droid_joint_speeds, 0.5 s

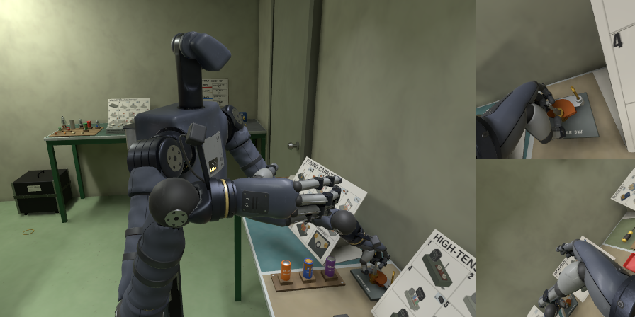R joints 13 36 44 129 91 -77 74, 423 -315 510, 32 95 -4, 95 -32 -1, 96, tips 15 -12 123, 21 106 124, 4 106 125, -13 107 122, -28 104 102. L joints 31 6 -39 78 -16 -85 82, 618 117 44, 14 -7 -99, -71 -70 -6, 17, tips 17 -24 106, 17 -69 107, 6 -43 74, -10 -40 65, -22 -39 58. Torso joints 838. Base. Camera 489 -833 711, -32 89 -32, 94 33 0

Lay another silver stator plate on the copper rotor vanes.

[0.00, 0.00, 0.00, 0.01, 0.00, 0.00, 0.01, 0.00, 0.000, 0.000, 0.000, 0.000, 0.000, 0.000, 0.000, 0.000, 0.000, 0.000, 0.000, 0.000, 0.000, 0.000, 0.000, -0.01, 0.11, 0.04, 0.47, 0.02, -0.23, -0.15, 0.86, 0.000, -0.004, -0.003, 0.000, 0.002, -0.002, -0.001, 0.001, 0.002, 0.000, 0.000, 0.000, 0.000, 0.000, 0.000, 0.000, 0.000, 0.000, 0.000]
